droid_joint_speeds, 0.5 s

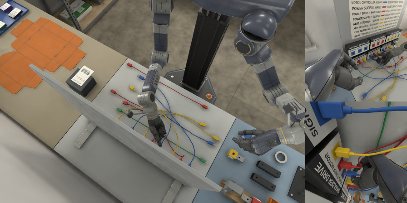R joints -27 25 8 76 28 -60 142, 583 91 72, 61 79 -4, -7 0 -100, 1, tips 14 36 124, 16 60 125, 7 45 63, -10 43 56, -22 42 51. L joints 77 53 -37 90 95 -100 -6, 424 356 271, -3 -61 -79, -95 26 -17, 12, tips 14 -28 124, 15 -66 126, 6 -43 74, -10 -40 66, -22 -39 60. Torso joints 530. Base. Camera 739 180 1056, -31 -23 -92, -54 84 -3

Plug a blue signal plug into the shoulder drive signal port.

[0.02, 0.05, 0.01, -0.06, 0.01, -0.01, -0.02, 1.00, 0.006, 0.034, -0.020, 0.007, -0.035, -0.021, 0.000, 0.000, 0.002, 0.000, 0.000, 0.000, 0.000, 0.000, 0.000, 0.00, 0.00, 0.00, 0.00, 0.00, 0.00, 0.00, 0.88, 0.000, 0.000, 0.000, 0.000, 0.000, 0.000, 0.000, 0.000, 0.000, 0.000, 0.000, 0.000, 0.000, 0.000, 0.000, 0.000, 0.000, 0.000, 0.000]
